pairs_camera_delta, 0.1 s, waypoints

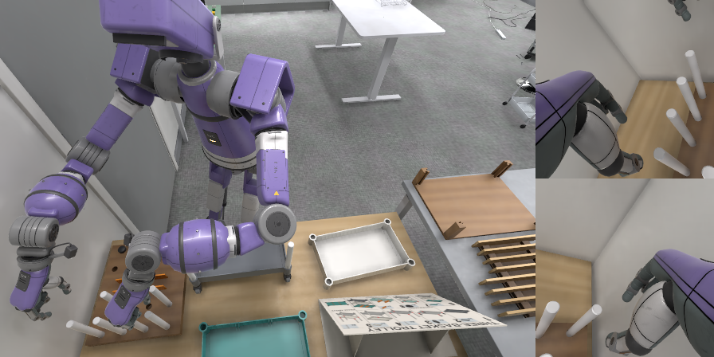R -550 322 681, 0 63 78, -37 73 -58, 29, tips 15 16 124, 16 77 126, 6 43 74, -10 40 66. L -335 338 666, 1 63 78, 60 -62 50, 29, tips 15 -17 124, 15 -77 126, 6 -44 74, -10 -41 65. Base. Camera 989, 0 -63 -77

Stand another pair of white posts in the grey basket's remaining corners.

R: position x=+3 y=+56 z=+18 rotation rx=-0.2 ry=-4.9 rz=-6.1 grip=+1 thumb thumb_x=+0 thumb_y=+0 thumb_z=+0 index index_x=+0 index_y=+0 index_z=+0 middle middle_x=+0 middle_y=+0 middle_z=-1 ring ring_x=+0 ring_y=+0 ring_z=+0 | L: position x=-70 y=+30 z=+41 rotation rx=-0.2 ry=+9.4 rz=+12.4 grip=+1 thumb thumb_x=+0 thumb_y=+0 thumb_z=+0 index index_x=-1 index_y=+0 index_z=+0 middle middle_x=+0 middle_y=+0 middle_z=+0 ring ring_x=+0 ring_y=+0 ring_z=-2 | base forward=+0 left=+0 turn_left=+0.0
